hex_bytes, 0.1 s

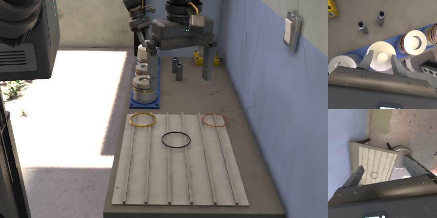R 40 291 672, 0 100 0, -90 0 -43, 110. L -70 539 1674, 36 91 -22, -51 0 -86, 50. Base. Camera 700, 1 47 88, 100 -2 0

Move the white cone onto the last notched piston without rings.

8008008008008008000008008008008008008008AF800800800
